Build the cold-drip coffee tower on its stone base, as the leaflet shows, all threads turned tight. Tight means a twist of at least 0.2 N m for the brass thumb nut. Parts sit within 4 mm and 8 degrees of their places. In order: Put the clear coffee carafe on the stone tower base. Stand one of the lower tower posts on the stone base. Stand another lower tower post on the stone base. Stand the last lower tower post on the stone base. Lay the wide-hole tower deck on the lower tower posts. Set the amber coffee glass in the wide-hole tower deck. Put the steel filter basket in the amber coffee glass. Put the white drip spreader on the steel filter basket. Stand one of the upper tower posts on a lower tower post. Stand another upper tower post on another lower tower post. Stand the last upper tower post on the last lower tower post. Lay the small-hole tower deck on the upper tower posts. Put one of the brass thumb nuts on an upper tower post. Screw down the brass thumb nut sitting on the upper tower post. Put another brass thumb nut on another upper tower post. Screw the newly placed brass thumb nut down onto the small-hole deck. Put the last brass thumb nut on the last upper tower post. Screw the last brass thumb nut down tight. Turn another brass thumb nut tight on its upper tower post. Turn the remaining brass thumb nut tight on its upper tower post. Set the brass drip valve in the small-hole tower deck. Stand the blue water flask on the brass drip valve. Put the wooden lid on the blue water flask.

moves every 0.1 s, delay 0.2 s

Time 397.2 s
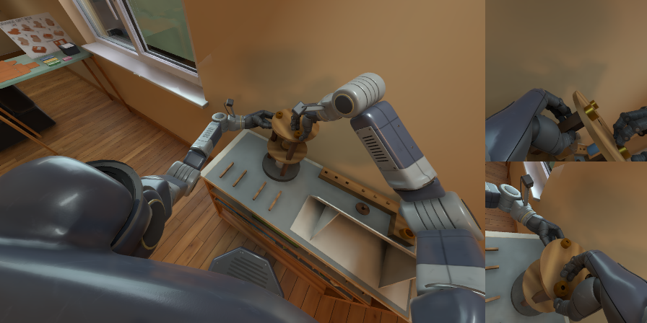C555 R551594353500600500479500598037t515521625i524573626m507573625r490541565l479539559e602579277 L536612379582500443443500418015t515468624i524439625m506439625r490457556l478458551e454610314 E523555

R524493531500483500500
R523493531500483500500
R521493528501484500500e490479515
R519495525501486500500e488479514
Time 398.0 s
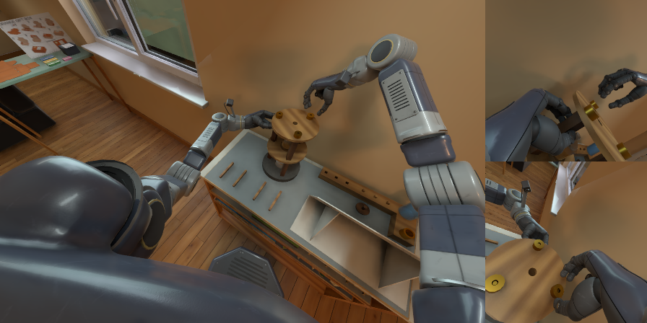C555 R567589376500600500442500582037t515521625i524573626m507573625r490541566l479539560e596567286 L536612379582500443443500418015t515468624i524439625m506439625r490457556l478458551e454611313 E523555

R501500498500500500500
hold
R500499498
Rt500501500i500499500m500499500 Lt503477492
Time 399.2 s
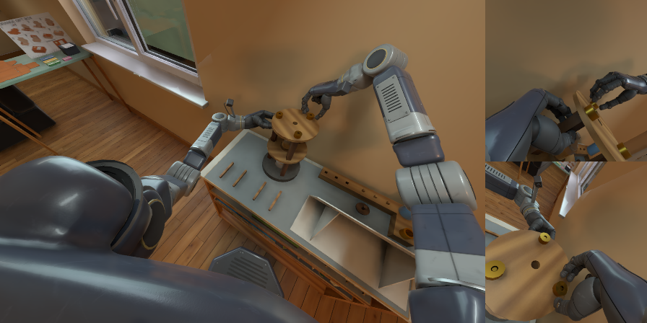C555 R567596376500600500435500576035t515521625i524572626m507572625r490541566l479539560e594569286 L536612379582500443443500418015t515469624i524440625m506439625r490457556l478458551e453610313 E523555

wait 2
Rt500509500i500490500m500492500 Lt503476491i497514495m500509496
Rt500512500i500488500m500488500
Rt500511500i500493500m500489500
Rt500502500i500497499m500495500
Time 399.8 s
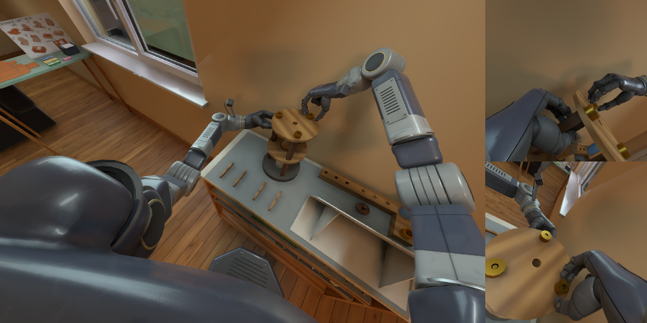C555 R567597376500600500435500576027t515525625i524567626m507568625r490541566l479539560e595570286 L536612379582500443443500418015t515469624i524439625m506439625r490457556l478458551e454610313 E523555

Rt501512496i499492497m499495497r500500499l500500499
Rt502524490i498486495m499490494r500500497l501500497
R500499498500499500500t502524491m499490495
R500498499500498500500t503524491m500489495r500500497
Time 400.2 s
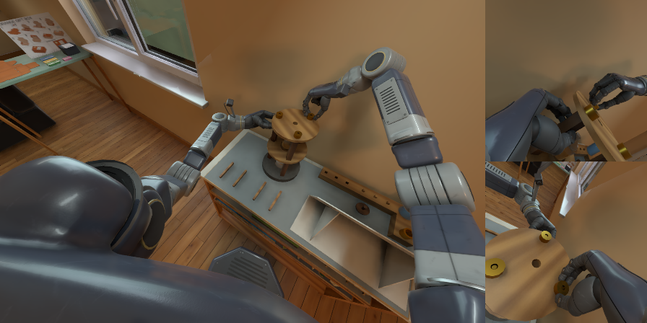C555 R567597376500600500435500576018t515530624i524562625m506563625r490541565l479539559e595570286 L536612379582500443443500418015t515469624i523439625m506439625r490457556l478458551e454610313 E523555

R499498499500495500500t503524491i497487495r500500497l501500497
R499498498501490500500t503525491i497486496m500488495
R500498498501486500500r500500497
R500498499500484500500r500500497l500500498
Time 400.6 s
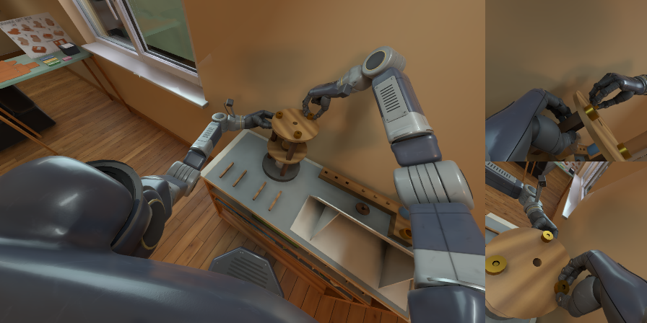C555 R567597376500600500428500570017t515530624i525562625m506563625r490540561l480539555e593568287 L536612379582500443443500418015t515469624i523439625m506439625r490457556l478458551e453611313 E523555

R500498498500487500500t503526490i497486495l500500498
R499498498500494500500t503527489r500501497l500500498
Ri497485494m499487494l500501498
Rt503528489r499501498
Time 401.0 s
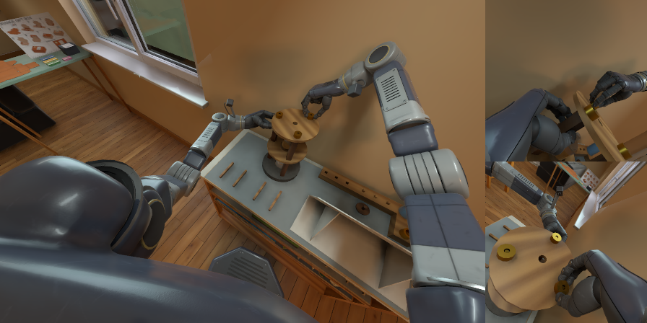C555 R567596377500600500417500556017t515530624i525562626m506563625r491540558l479539553e589564290 L536612379582500443443500418015t515469624i523439625m506439625r490457556l478458551e454611313 E523555

Ri497484494r499501499
Rt503529488m500486494l500501499
R500498497r500502499
Rt503530488i496484494
R500497497l500501500
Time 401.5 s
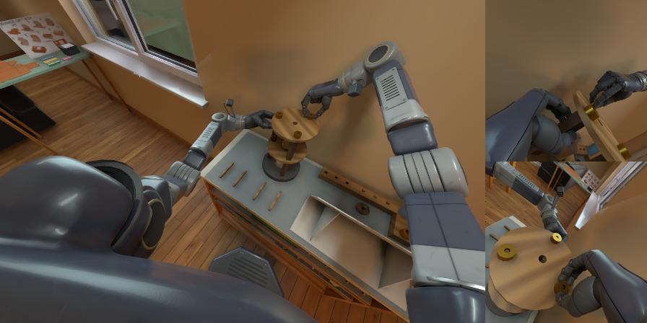C555 R567596377500600500417500556017t515530624i525562626m506563625r490542556l479541551e589564290 L536612379582500443443500418015t515469624i523439625m506439625r490457556l478458551e453611313 E523555

hold
hold
hold
R500501498
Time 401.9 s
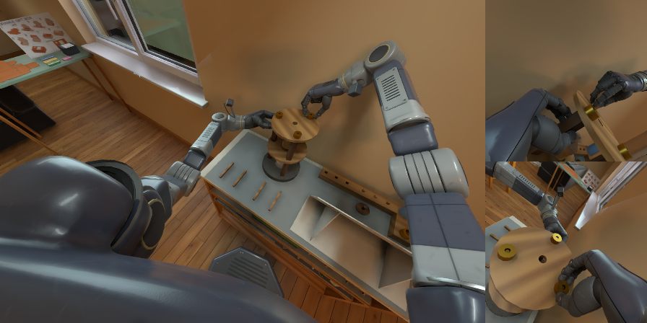C555 R567596376500600500417500556017t515530624i524562626m507563625r490543556l478542551e589564290 L536612379582500443443500418015t515469624i523439625m506439625r490457556l478458551e453611313 E523555

R500503497
R500504497
R501505498500501500500
R500505498500507500500
R500505498499515500500
